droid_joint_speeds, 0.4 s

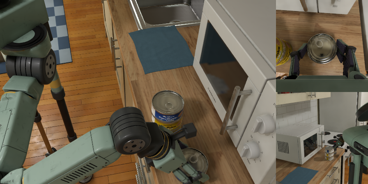R joints 64 74 -63 116 -92 83 -2, 741 16 35, 40 47 -78, 76 -65 0, 84. Torso joints 618. Camera 833 -360 664, -38 58 -72, 84 55 0

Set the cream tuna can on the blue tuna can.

[-0.04, 0.09, 0.11, 0.00, 0.00, 0.06, 0.20, 0.50, 0.001]
